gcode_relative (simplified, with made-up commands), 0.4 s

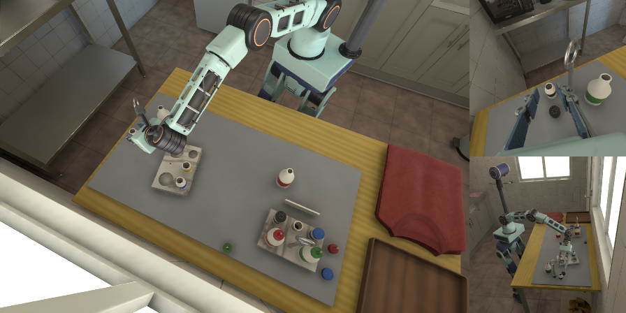R 730 -195 120, 11 -78 -61, -99 -14 1, 45. Base. Camera 792 343 803, -32 -29 -90, -71 71 2

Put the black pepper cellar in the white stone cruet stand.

G91 G1 X1.2 Y-13.6 Z-13.4 A-0.2 B-0.1 C-0.3 S45.0
